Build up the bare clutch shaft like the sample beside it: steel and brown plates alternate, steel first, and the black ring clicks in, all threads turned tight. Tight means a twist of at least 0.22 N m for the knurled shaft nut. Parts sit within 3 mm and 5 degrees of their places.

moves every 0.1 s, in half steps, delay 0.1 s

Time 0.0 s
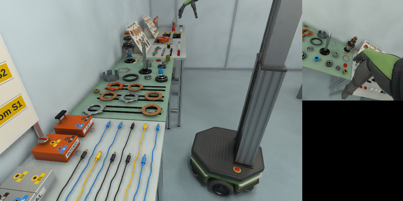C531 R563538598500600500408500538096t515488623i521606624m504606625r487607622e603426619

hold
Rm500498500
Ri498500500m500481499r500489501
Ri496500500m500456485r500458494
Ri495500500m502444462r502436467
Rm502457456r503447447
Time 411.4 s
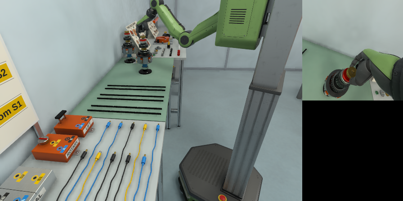C531 R482563568500600500411500545018t507523624i521568625m506545570r490542562e551562529

Rt505499500i496501500
Rt502496500i498504500
Ri500504500
R500500500t495498500i505502500
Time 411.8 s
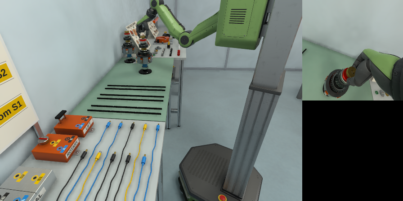C531 R482563568500600500411500545022t514521625i515571626m506545570r490542562e551562529

Rt488501500i513498500
Rt482506500i517494500
Rt483509499i515492499
Rt492510499i507491499
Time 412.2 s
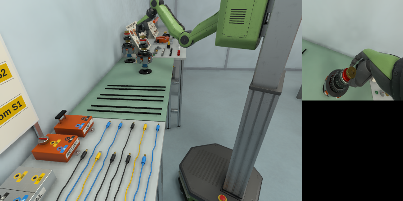C531 R482563568500600500411500545023t503520625i527571626m506545570r490542562e551562530

Rt502511500i499490499
Rt508511500i494489498
Rt510507501
Rt509506500i494493498
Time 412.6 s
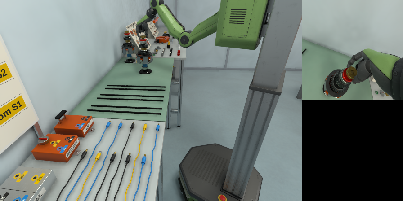C531 R482563568500600500411500545008t496530625i533562625m506545570r490542562e551562530

Rt509505500i494494498
Rt510505499i493494498
Rt512505499i492494498
Rt513506498i491494497
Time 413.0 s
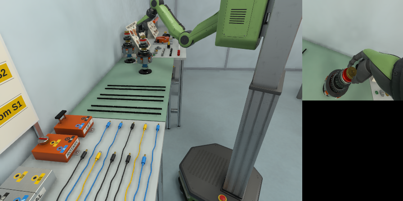C531 R482563568500600500411500545011t499529625i530564626m506545570r490542562e551562530

Rt513507498i491493497
Rt513509498i492492497
Rt511510498i494491498
Rt506500500i495501500
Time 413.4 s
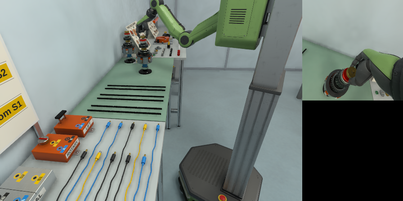C531 R482563568500600500411500545019t509523625i519569625m506545570r490542562e551562529

Rt504498500i498503500
Rt502496500i499504500
Rt498497500i503503500
Rt490499500i510500500
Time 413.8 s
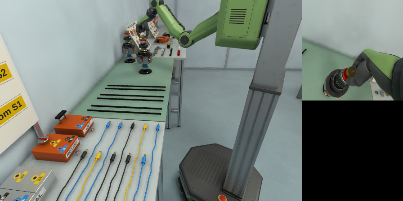C531 R482563568500600500411500545023t515520625i515572626m506545570r490542562e551562529

Rt483504500i516496500
Rt482509499i517492499
Rt488510499i510491499
Rt498511500i502490499
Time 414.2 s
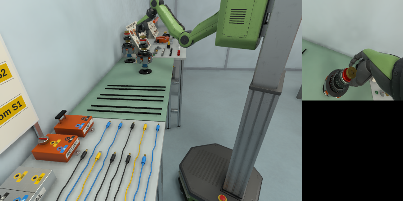C531 R482563568500600500411500545020t499522625i530570626m506545570r490542562e551562530

Rt506511500i495489499
Rt509511500i494490498
Rt509507500i494493498
Rt510505500i494493498
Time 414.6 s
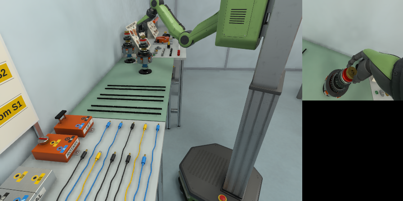C531 R482563568500600500411500545008t497531625i533562625m506545570r490542562e551562530

Rt511504500i493494498
Rt512505499i492494497
Rt513506498i491495497
Rt513507498i491494497
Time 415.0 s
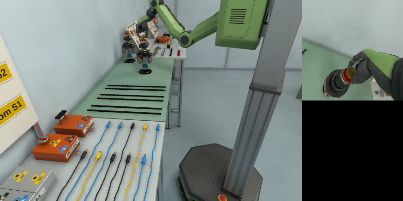C531 R482563568499600500411500545013t500527625i528564626m506545570r490542562e551562529

Rt514508498i492493498
Rt512509498i493491498
Rt510510498
Rt505499500i497501500
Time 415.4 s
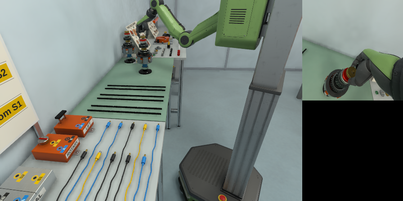C531 R482563568500600500411500545019t511523625i517569625m506545570r490542562e551562529

Rt502496500i499504500
Rt500496500i501504500
Rt494498500i507502500
Rt486502500i514498500
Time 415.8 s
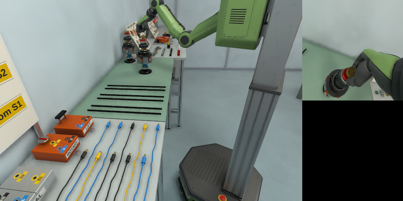C531 R482563568500600500411500545024t515520625i515572626m506545570r490542562e551562529

Rt482507500i518493500
Rt485510500i513491500
R500500500t494510499i505491499
Rt503511500i497490499
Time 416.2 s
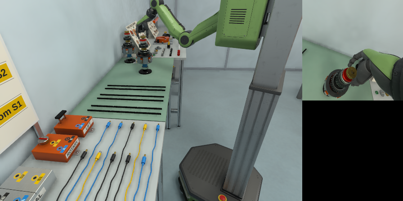C531 R482563568500600500411500545018t497523625i533568626m506545570r490542562e551562530

Rt508511500i494489498
Rt509507500i494492498
Rt509506500
Rt510505500i494494498
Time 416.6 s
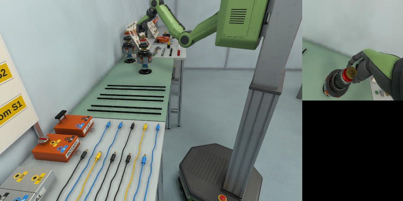C531 R482563568500600500411500545008t497530625i532562626m506545570r490542562e551562530

Rt510505499i493495497
Rt512505499i492495498
Rt513506498i491494497
Rt513507498i491493498
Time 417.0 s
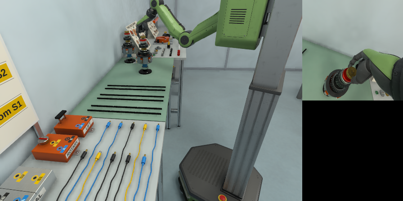C531 R482563568500600500411500545014t502527625i527566625m506545570r490542562e551562529

Rt512509498i492492498
Rt511510498i494491498
Rt505500500i496501500
Rt503497499i498503499
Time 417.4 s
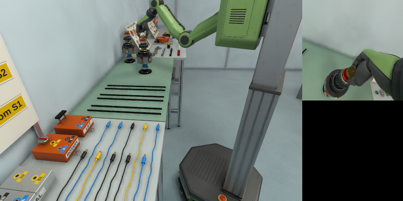C531 R482563568500600500411500545020t512522625i516569626m506545570r490542562e551562529

Rt501496499i499504499
Rt497497500i504503500
Rt488500500i511500500
Rt482506500i517495500
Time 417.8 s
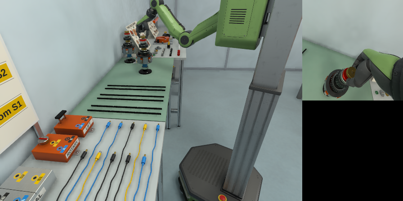C531 R482563568500600500411500545025t515519624i515573625m506545570r490542562e551562530

Rt482509500i516491500
Rt491510500i509491500
Rt500511500i500490499
Rt507512500i494489498
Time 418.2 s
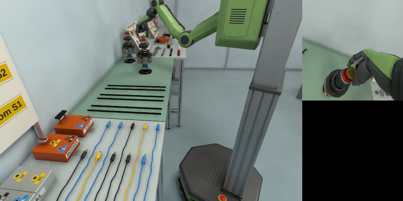C531 R482563568500600500411500545017t496524624i533567626m506545570r490542562e551562530

Rt508511500i493490498
Rt509506500i494493498
Rt510505500
Rt511505499i493494497
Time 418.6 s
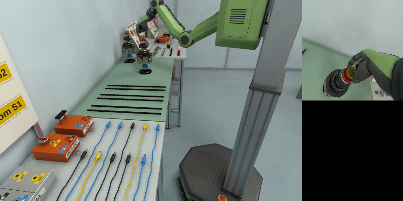C531 R482563568500600500411500545008t497530625i532562626m506545570r490542562e551562530

Rt512505499i492494497
Rt513506498i491494497
Rt514507499i492494498
Rt513508498i492492498
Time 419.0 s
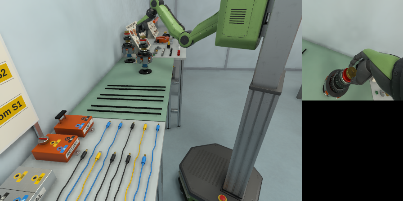C531 R482563568500600500411500545015t503525624i525567625m506545570r490542562e551562529

Rt512509498i493491498
Rt510510498
Rt504498500i497502500
Rt502496500i500505500
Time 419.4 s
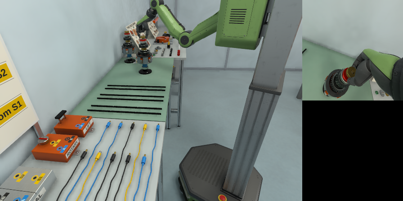C531 R482563568500600500411500545020t513522625i515569626m506544570r490542562e551562529

Rt499496500i502504500
R500500500t492499500i508502500
Rt485503500i515496500
Rt481508500i517492500
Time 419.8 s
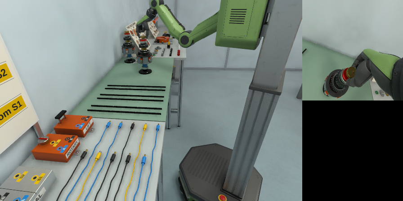C531 R482563568500600500411500545026t513519625i517573626m506545570r490542562e551562530

Rt487510499i513491499
Rt496510500i504491499
Rt505511500i497490498
Rt508511500i493489498
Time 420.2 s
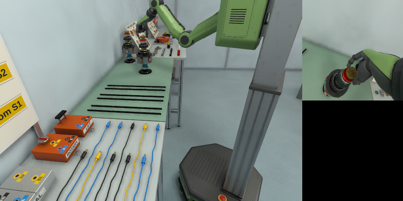C531 R482563568500600500411500545012t495528624i534564625m506545570r490542562e551562530

Rt509507500i494492498
Rt509505500i494493498
Rt510505500i493494498
Rt511505499i492495498
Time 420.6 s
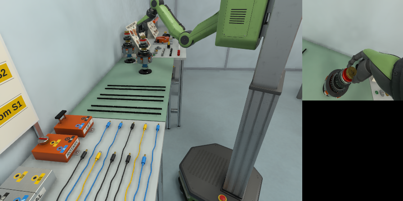C531 R482563568500600500411500545009t498530625i532562625m506545570r490542562e551562530

Rt512505499i491495498
Rt513506498i491494497
Rt513508498i491493497
Rt512509498i493492498
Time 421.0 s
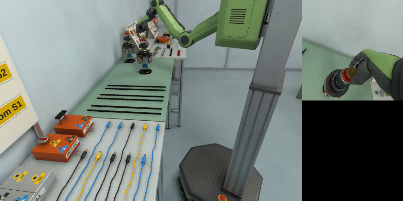C531 R482563568500600500411500545017t505524625i523567626m506545570r490542562e551562529

Rt510510498i495491498
Rt505500500i497501500
Rt503496500i499504500
Rt501496500i500504500
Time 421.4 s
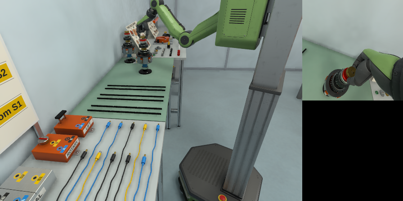C531 R482563568500600500411500545020t514522625i515569626m506545570r490542562e551562529

Rt495498500i505503500
R500500500t487502500i512499500
Rt482507500i518494500
Rt483509499i515491500
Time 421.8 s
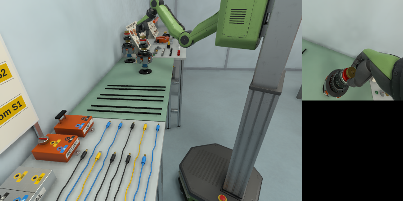C531 R482563568500600500411500545025t510519625i520573626m506545570r490542562e551562530

Rt492510499i507491499
Rt502511500i499490499
Rt508511500i494489498
Rt510507500
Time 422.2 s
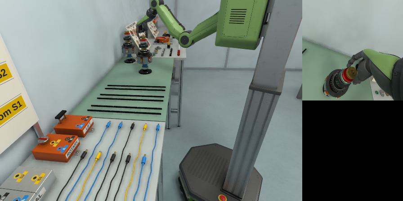C531 R482563568500600500411500545010t495529624i533563625m506545570r490542562e551562530

Ri494493498
Rt510505500i494493498
Rt510504499i492494497
Rt512505499i492494497
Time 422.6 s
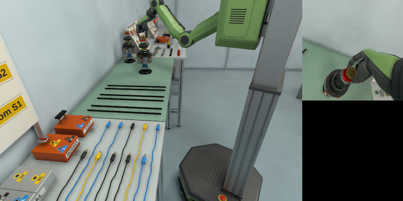C531 R482563568500600500411500545010t499529625i531563626m506545570r490542562e551562530

Rt513506498i491494497
Rt513507498i491493497
Rt513509498i492492498
Rt511510498i494491498
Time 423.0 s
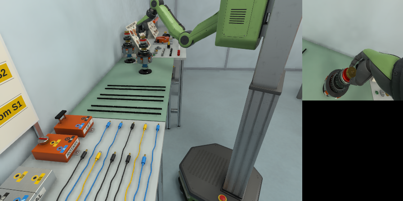C531 R482563568500600500411500545018t506524624i522568626m506545570r490542562e551562529

Rt506500500i496501500
Rt503498500i498503500
Rt502496500i499504500
Rt498497500i502503500
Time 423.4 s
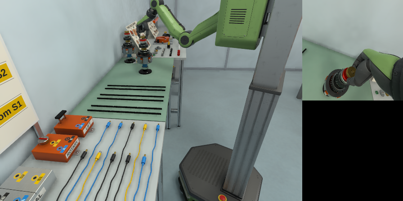C531 R482563568500600500411500545022t514521625i515571626m506545570r490542562e551562529

R500500500t490499500i509500500
Rt483504500i516496500
Rt482509500i518492500
Rt489510499i511491499
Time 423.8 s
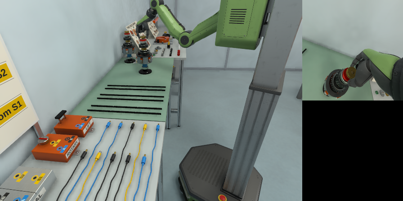C531 R482563568500600500411500545024t506519625i523572626m506545570r490542562e551562530

Rt498511500i502490499
Rt506511500i495489498
Rt508511500i493490498
Rt509507500i494493498
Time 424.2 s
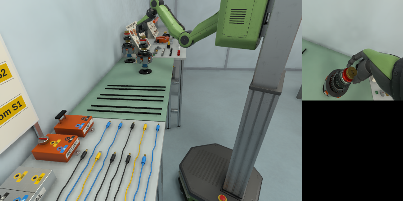C531 R482563568500600500411500545009t496529625i534562625m506545570r490542562e551562530

Rt510505500i494493498
Rt511505500i493494498
Rt512505499i493494497
Rt513506498i492494497
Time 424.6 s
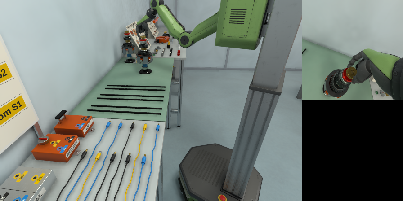C531 R482563568499600500411500545011t499528625i530564626m506545570r490542562e551562529

Rt513506498i491494497
Rt513508498i491493498
Rt512509498i492492498
Rt510510498
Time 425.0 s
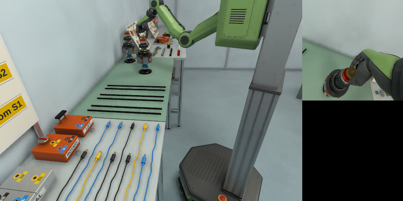C531 R482563568500600500411500545018t508523624i520568625m506545570r490542562e551562529

Rt505499500i497502500
Rt502496500i499504500
Rt500496500i501504500
Rt494498500i507502500
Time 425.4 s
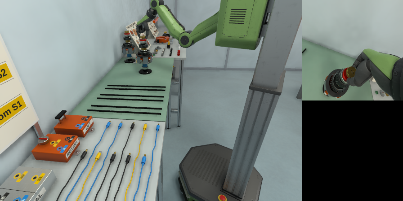C531 R482563568500600500411500545022t514521625i515571626m506545570r490542562e551562529

Rt486502500i514498500
Rt482507500i518493500
Rt485510500i513491500
Rt494510499i505491499
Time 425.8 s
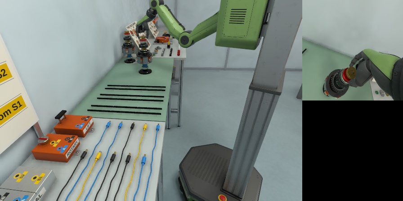C531 R482563568500600500411500545022t502521625i528571626m506545570r490542562e551562529

Rt503512499i497490498
Rt509512500i494489498
Rt509507500i494492498
Rt508504500
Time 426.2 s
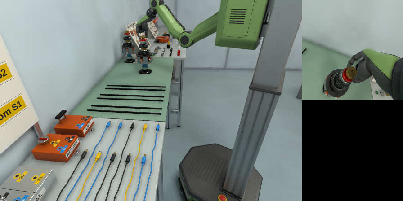C531 R482563568500600500411500545008t496531624i533562625m506545570r490542562e551562530

Rt509504500i494494498
Rt510504499i493495497
Rt512504499i492495498
Rt513505498i491494497
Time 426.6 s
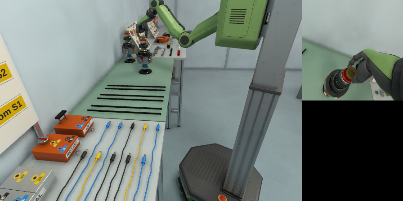C531 R482563568500600500411500545011t500529625i529564625m506545570r490542562e551562529

Rt513506498i491493498
Rt512508498i492492498
Rt510510498i494491498
Rt505500500i496501500
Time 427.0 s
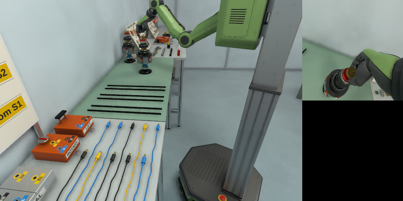C531 R482563568500600500411500545019t510523624i519569626m506545570r490542562e551562529

R500500500t503497500i498503500
Rt501496500i499504500
Rt497497500i504503500
Rt489500500i511500500
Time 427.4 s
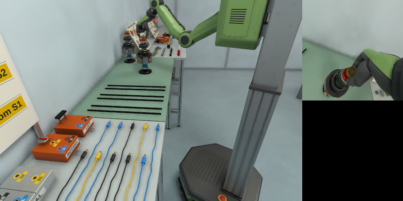C531 R482563568500600500411500545023t515520625i515572626m506545570r490542562e551562529

Rt482506500i517495500
Rt482509499i516492499
Rt490510499i509491499
Rt500511500i500490499
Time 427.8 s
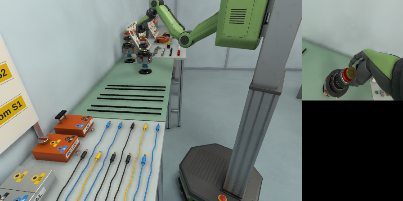C531 R482563568500600500411500545022t501521625i528571626m506545570r490542562e551562529

Rt508511500i495489498
Rt509510500i494490498
Rt509506500i494493498
Rt510505500
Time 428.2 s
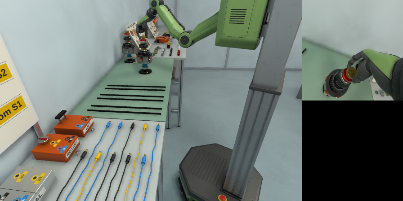C531 R482563568500600500411500545008t497531624i533562625m506545570r490542562e551562530

Rt511504500i493494498
Rt512505499i492494497
Rt513506499i491495498
Rt514507498i491494497
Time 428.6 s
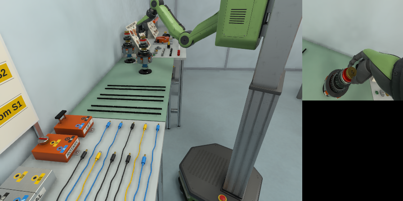C531 R482563568500600500411500545013t500527625i528565626m506545570r490542562e551562529

Rt514508498i492493498
Rt512509498i493491498
Rt510510498
Rt504498500i497502500
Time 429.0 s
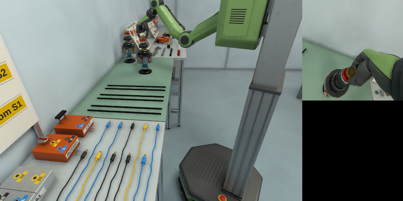C531 R482563568500600500411500545019t511523625i517569626m506545570r490542562e551562529

Rt502496500i499505500
R500500498t499496500i502504500
Rt492499500i508502500
Rt484503500i515497500
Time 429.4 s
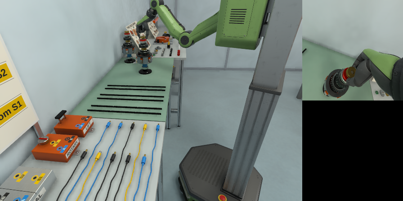C531 R482563568500600500411500545024t515520625i514572626m506544570r490542562e551562529

Rt482508500i518492500
Rt487510499i512491499
Rt497511500i504490499
Rt505511500i496490498
